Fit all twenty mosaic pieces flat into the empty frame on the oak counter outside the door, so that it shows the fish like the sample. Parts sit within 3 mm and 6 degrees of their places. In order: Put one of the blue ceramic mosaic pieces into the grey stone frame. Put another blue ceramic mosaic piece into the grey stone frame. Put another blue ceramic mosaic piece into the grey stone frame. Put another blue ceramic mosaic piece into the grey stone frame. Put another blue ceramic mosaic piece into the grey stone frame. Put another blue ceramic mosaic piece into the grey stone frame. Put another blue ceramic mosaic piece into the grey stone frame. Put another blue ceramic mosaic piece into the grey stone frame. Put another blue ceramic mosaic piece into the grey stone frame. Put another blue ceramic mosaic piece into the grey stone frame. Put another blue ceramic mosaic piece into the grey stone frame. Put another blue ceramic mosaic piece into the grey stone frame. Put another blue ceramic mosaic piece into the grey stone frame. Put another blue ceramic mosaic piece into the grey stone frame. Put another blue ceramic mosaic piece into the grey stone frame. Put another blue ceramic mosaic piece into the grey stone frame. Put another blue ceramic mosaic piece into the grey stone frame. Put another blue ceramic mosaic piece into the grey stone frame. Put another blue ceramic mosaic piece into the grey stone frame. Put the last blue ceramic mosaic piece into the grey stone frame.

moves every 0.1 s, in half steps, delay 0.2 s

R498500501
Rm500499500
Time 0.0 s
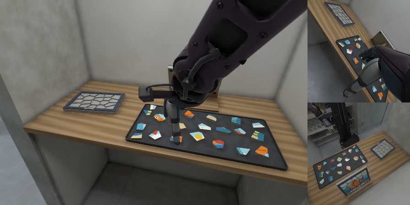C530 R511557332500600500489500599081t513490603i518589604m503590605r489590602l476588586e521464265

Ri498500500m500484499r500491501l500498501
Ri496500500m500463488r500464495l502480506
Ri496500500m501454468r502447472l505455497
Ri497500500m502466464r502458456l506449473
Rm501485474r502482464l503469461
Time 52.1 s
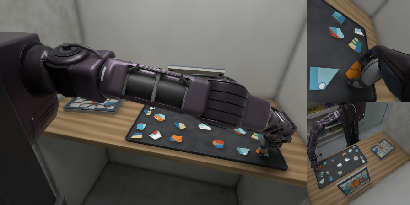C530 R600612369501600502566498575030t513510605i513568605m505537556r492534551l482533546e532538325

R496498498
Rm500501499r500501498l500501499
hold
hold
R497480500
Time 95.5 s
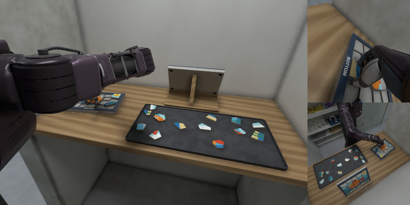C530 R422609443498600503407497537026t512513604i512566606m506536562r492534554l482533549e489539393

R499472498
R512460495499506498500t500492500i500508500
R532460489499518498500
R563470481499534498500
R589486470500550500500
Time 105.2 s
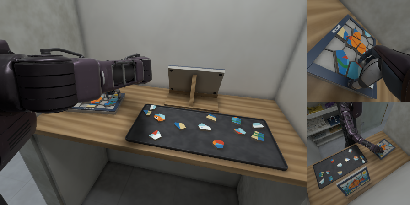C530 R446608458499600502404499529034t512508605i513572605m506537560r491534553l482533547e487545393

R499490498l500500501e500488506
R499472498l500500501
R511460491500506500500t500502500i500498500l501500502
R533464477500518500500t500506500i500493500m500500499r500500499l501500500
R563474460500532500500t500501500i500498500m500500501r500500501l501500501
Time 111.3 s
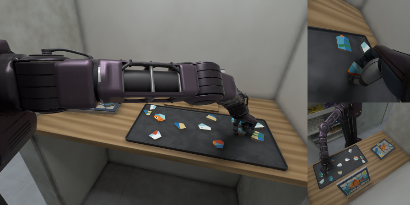C530 R591612396502600501593498538018t513518604i513560605m506537560r492534553l482533548e528536344

hold
R496490498m500500497r500500498l500500498
R496472498
R483458504500498500500
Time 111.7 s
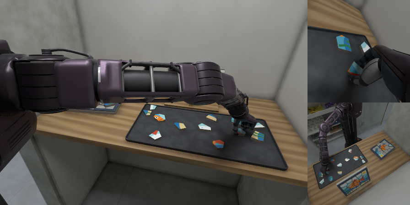C530 R591612396502600501593498538018t513518604i512559605m506537556r492534551l482533546e528536344

R460452515500492500500t500511498m500501498r500501498l500501498
R428458529500484500500
R400464542500478500500
R382474549500474500500
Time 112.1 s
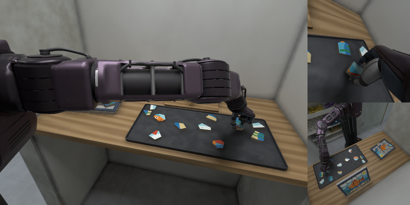C530 R586605398502600501591498541018t512518604i512559605m506538553r492534549l482534544e529533338

R373486554500472500500r500501499l500501500
R373496554500470500500
R373502554500470503500
R370502554500470503500
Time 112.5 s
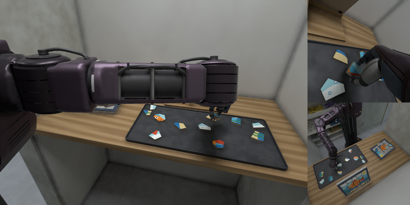C530 R564600408503600501583497556018t512518604i512559605m506538553r492535547l482535543e530531332

R373500554498472501500
R373498554500472500500e494498549
R373500554500470500500e491494557
R375500553501470502500e486496561
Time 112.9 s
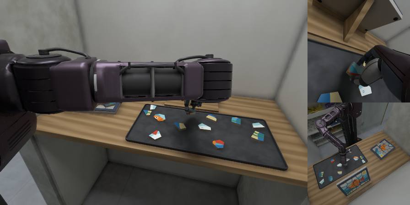C530 R539600419502600501570497572018t512518604i512559605m506538553r492535547l482535543e529531337

R375500553498472501500e481498568
R375498553498472501500e474502574
R375498553500472500500e471498574
R376500552501472502500e463498578
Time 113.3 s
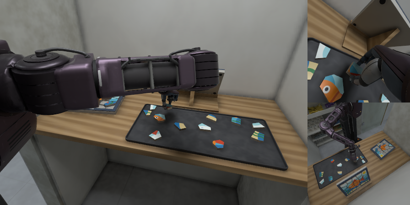C530 R514600430502600502554498584018t512518604i512559605m506538553r492535547l482535543e526531350

R375498553501470502500
R375498553500470500500
R376500552500472500500
R375498553500472500500
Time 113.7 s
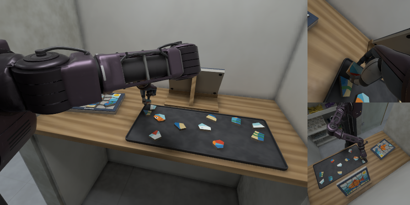C530 R489600441501600502536498593018t512518604i512559605m506538553r492535547l482535543e519530366

R375498553501472502500e433504572
R376498552501472502500e426500570
R373498551501470502500e417502569
R379502549500472500500e418506558
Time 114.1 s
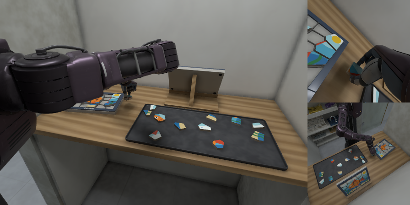C530 R464600451500600502517498598018t512518604i512559605m506538553r492535547l482535543e507531381

R390504546502474499500e419510550
R412514535503480500500e431516537
R441524523501486502500
R471522512
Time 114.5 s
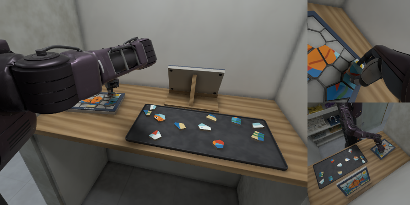C530 R441601461500600502498498600018t512518604i512559605m506538553r492535547l482535543e490532393

R490512503
hold
R499498496502500499500
hold
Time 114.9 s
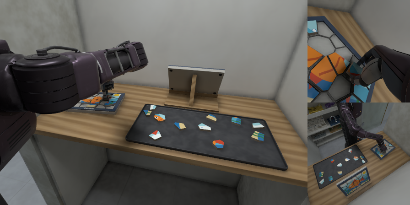C530 R436605464500600502494498600018t512518604i512559605m506538553r492535547l482535543e483535396

R499498498
R500500500
R499508498502500499500
R500514497503502497500
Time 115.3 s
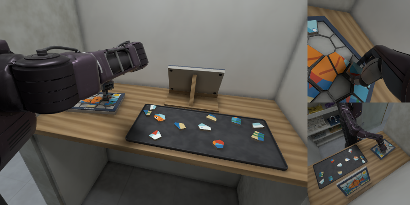C530 R436605464500600502494498600018t512518604i512559605m506538553r492535547l482535543e483535396

R499516498
R499512498t501508498i502492498r500501500
R497506497t500503500i500497500r500501500
Rt500499500i500501500r500499500
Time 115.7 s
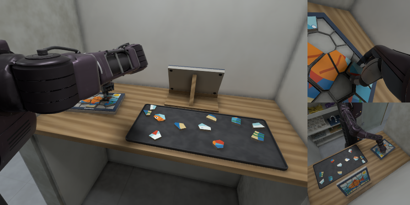C530 R436608464501600504495497600018t512518604i512559605m506538553r492535547l482535543e482537396

Rt500497500i499503500r500499500
Rt500496500i500504500
hold
Ri500503500m500499504r500500502l500498502
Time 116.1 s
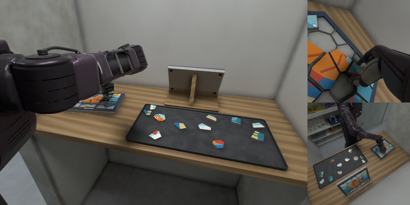C530 R436609464501600504495496600021t512516604i512561606m506538553r492535547l482535543e482538396

Rm500498506r500499503l500499502
Rt501500500m500498506r500498504l501498504
Rm500500505r500499505
Rm499501504l500500502
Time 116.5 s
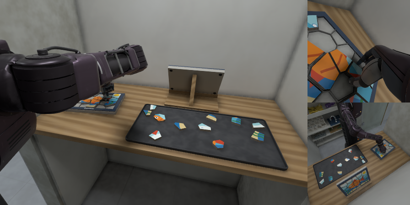C530 R436609464501600504495497600025t512513605i512565606m506536557r492534550l481534545e482538396

Ri500499500r500501503l500500501
Rr500500502l500499502
Rm500500501l500499503
Rl500500501
Rl500500501
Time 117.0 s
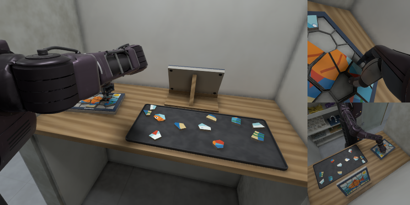C530 R436608464501600504495497600025t513513604i512565606m505537562r492534554l482533548e482538396

R500500497
hold
hold
hold
R499480498
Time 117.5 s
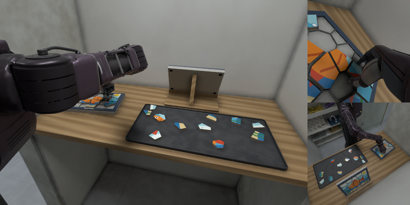C530 R436609464501600504495496600025t513513604i512565606m505536562r492533555l482532550e482538396

R502462496t500495500i500505500
R520454486i500506500
R541464474e547468479
R567478459500502500500t500498500
R588490447
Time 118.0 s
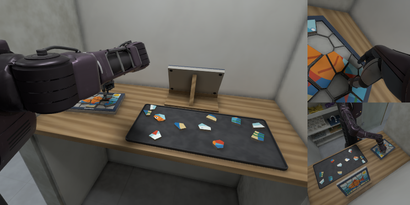C530 R437604463501600504495496600029t513511605i512568606m505537562r492533555l482532550e485535395

R600500439498502501500
R603500439
R600500442
R599500441497502500500e572490421
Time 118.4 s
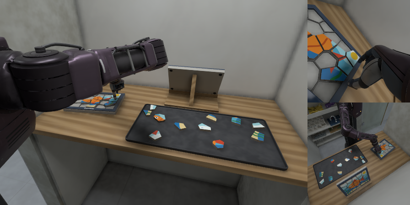C530 R454600453501600504496496600033t513508605i512571606m505537563r492533555l482532550e501531386

R600504439e564492420
R599510441e557494418
R593518446498502501500
R581526453
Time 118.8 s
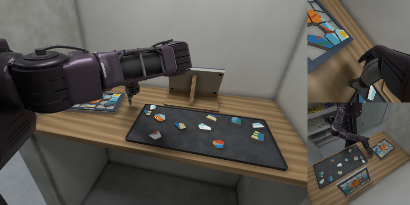C530 R475601442500600503497497600033t513508605i512571606m505537563r492533555l482532550e516530370

R557532465
R535530479
R515520490
hold
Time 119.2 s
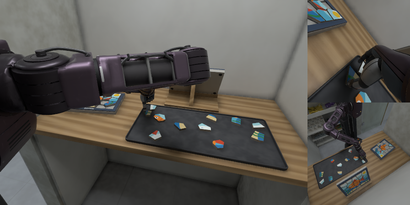C530 R490605433500600503498497600033t513508605i512571606m505537563r492533555l482532550e523531357

hold
hold
R497506500
R496514501
R497520500
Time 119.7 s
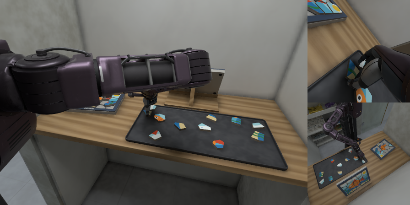C530 R493608431500600502498498600033t513508605i512571606m505537563r492533555l482532550e524532356

R497518500
R499512498
hold
hold
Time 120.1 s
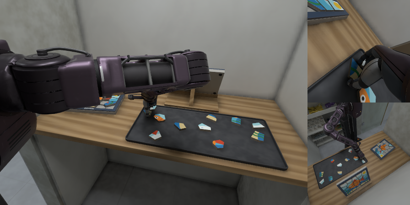C530 R493611431500600502498498600033t513508605i512571606m505537563r492533555l482532550e523533357

Rt500505500i500497500
hold
Rt500505500i500497500
Rt500504500i500495500
Rt500504500
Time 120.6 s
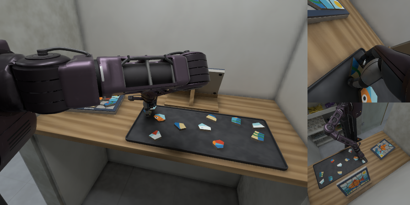C530 R493612431500600502498498600030t513510605i512569606m505537563r492533555l482532550e523534357

Rt500504500i500494500
Rt500500499i501498500
Rt500504499i501494499m500500499l500501499
Rt500509499i501490498m500500497r500500498l501500498
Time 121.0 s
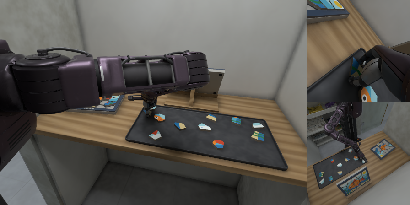C530 R493612431500600502498498600024t513515605i512565606m505537563r492533555l482532550e523534357

Rt501510499l501501498
Rt501511499i501491499m500500497r500500497l501500498
Rt501511498m500500497l501500498
Ri501490498r500500498l500500498
Ri501489498m500500497r500500498l500500498
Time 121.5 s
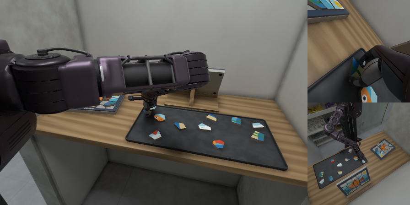C530 R493612431500600502498498600022t513515604i513563605m505537559r492533553l483533548e523534357

Rr500500498l500500498
Rt501511498m500500498r500500498
R497488500m500500498r499500498l500501498
R497470500
R490458501500506500500
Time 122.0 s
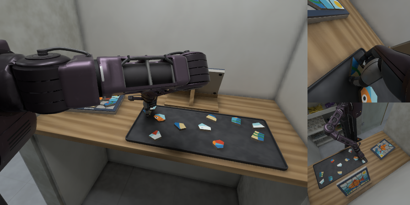C530 R493612431500600502498498600022t513516604i513563605m505537556r492533550l483533545e523534357

R477456504500518500500m500501499r500501499l500501499
R458458506500536500500
R439464512500552500500e474494553
R428476514499562498500e458498577
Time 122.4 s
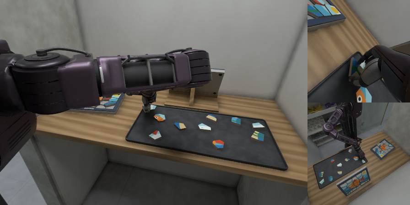C530 R492607431500600502501498600022t513516604i513563605m505537554r491533549l482534543e524532356

R423486515500564497500t502511498r500501499e444506589
R422496513500564497500e428504597
R421502514500564500500
R422502516499564498500
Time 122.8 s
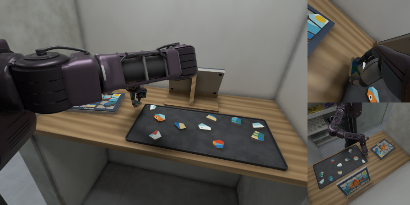C530 R479600434501600502541498591023t513516604i513563605m505538553r492534548l482535543e516532370

R422500513499566498500e360414607
R430492517500566497500e350412586
R428494514499566498500e352448564
R431498514499564498500e364474546
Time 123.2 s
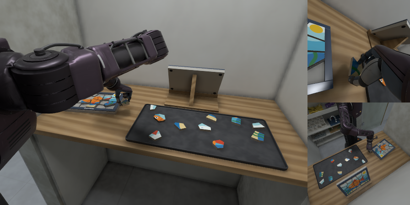C530 R465601436502600501573498569022t514516604i513563605m505538553r492535547l482535543e494523391

R434508511499558498500e378496532
R447518508500546500500e405510520
R463524505500530500500e437520511
R480522501500516500500
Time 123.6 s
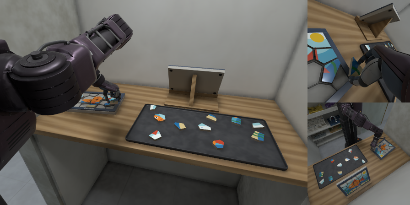C530 R451601440503600500595497530022t514516604i513563605m505538553r492535547l482535543e467517401

hold
hold
hold
R499506498500496500500
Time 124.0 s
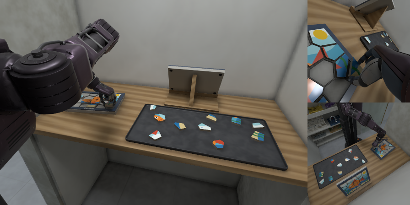C530 R445605441503600499599497511022t514516604i513563605m505538553r492535547l482535543e458520402

R499514498498494501500
R500514497t500511498r500501500
R499506498t500508499i501492499
Rt500503500i500497500
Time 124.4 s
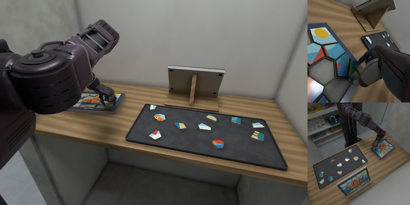C530 R445607441503600498599498513022t514516604i513563605m505538553r492535547l482535543e459521402

Rt500499500i500501500r500499500
Rt500497500i500503500
Rt500496500i500504500
hold
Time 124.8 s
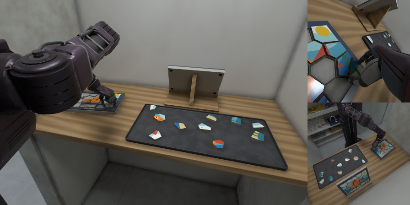C530 R445608441502600498599498514024t513515605i513564606m505538553r492535547l482535543e459522403

Rm500499503r500500503l500500502
Rm500499506r500499503l500499502
Rt499499500m500499506r500499506l500498505
Rm500500505l500499503
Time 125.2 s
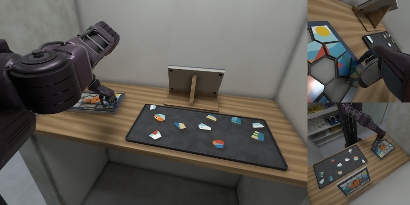C530 R445608441502600498599498514029t513511605i513568606m505538553r492535547l482535543e459522403

Rm500500503
Rm500500502r500500502l500500501
Rl501500503
Rm500500501
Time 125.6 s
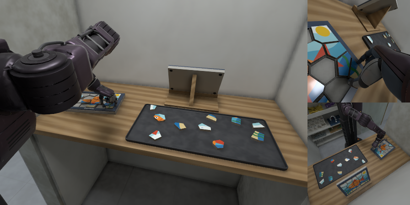C530 R445608441502600498599498514030t513510605i513568606m505536561r492533554l482533547e459522403

R499490498r500500501
R499472498
R513460500500496500500t500501500
R538464505499490498500
R573476512500482500500e557468487
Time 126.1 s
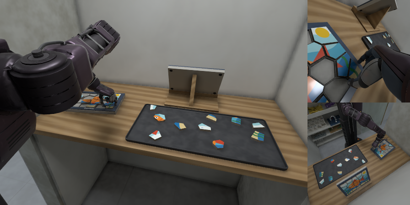C530 R445607441502600498599498514030t513510605i513568606m505536562r492533555l483533550e459521402

R604488518500476500500e574470480
R623494517500472500500
R630498511500470500500e611496461
R633498506502470499500e631522448
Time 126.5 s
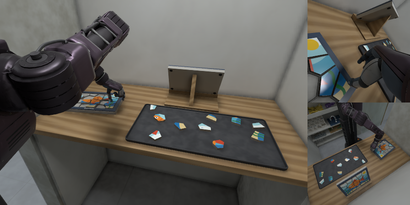C530 R458601443502600498597498525029t513511605i513568606m505536562r492533556l483533550e470514400

R632498502502472499500e635538434
R634498498503474500500e631548419
R633500490503474500500e614542412
R632500483503476500500e597546411
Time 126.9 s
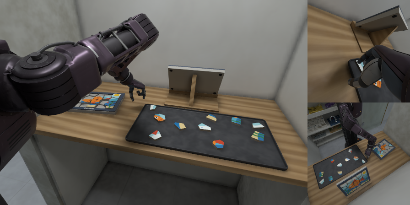C530 R485600445503600499590498544029t513511605i513568606m505536562r492533556l483533550e494517390

R632498480502478499500e585544405
R633496475502480499500e569534414
R631496469502480499500e551516421
R628498463502482499500e542508428
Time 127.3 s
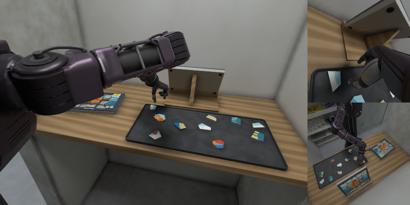C530 R512601443502600500581498558029t513511605i513568606m505536562r492533556l483533550e514526373

R626500457501482502500e534506435
R625502453501484502500
R624504448502486499500
R615512448502488499500
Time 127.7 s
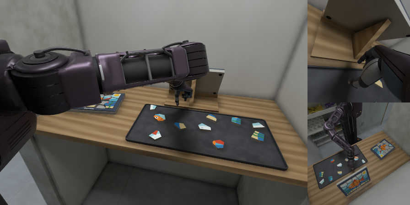C530 R538601436502600501573498569029t513511605i513568606m505536562r492533556l483533550e523528358

R604524447500490500500
R582528455500494500500
R552530469502496499500
R526522484
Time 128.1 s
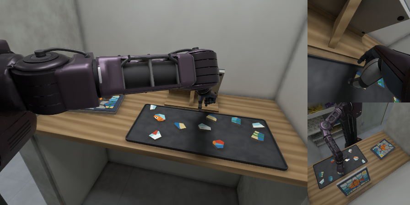C530 R562603426501600501567498575029t513511605i513568606m505536562r492533556l483533550e526531350

R508512494
hold
hold
hold
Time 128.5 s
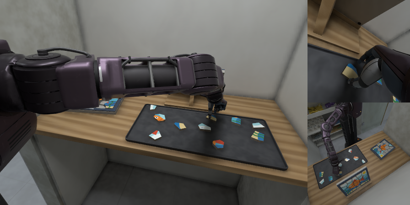C530 R569608422501600502565498576029t513511605i513568606m505536562r492533556l483533550e526533350

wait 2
R494498500
hold
R494498500
hold
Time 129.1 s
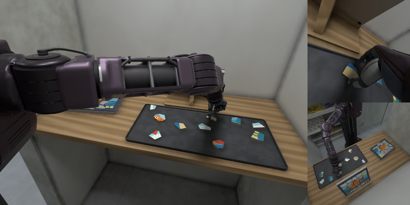C530 R569608422502600502565498576029t513511605i513568606m505536562r492533556l483533550e526533351

hold
hold
R497506497
R497514497
R497520497
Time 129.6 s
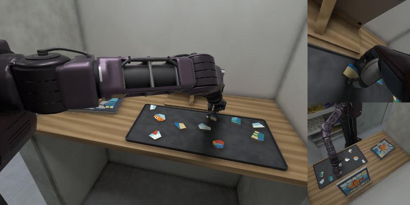C530 R569608422502600502565498576029t513511605i513568606m505536562r492533556l483533550e526533350

R496518498
R496510498
hold
hold
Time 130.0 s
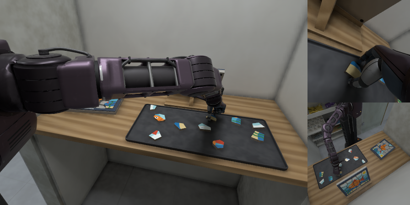C530 R569612422502600502565498576029t513511605i513568606m505536562r492533556l483533550e525535352

R497498500t500505500i500495500
hold
Rt500505500i500495500
Rt500504500i500494500
Rt500504500i500494500
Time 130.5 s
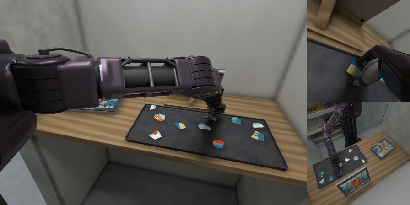C530 R569612422502600502565498576023t513515605i513564606m505536562r492533556l483533550e525535352

Rt500504500i500496500
Rt500504499i500495499
Rt500508498i501491498m500500498r500500498l500500498
Rt501511498i502488497m500500497
Rr500500497l500500498
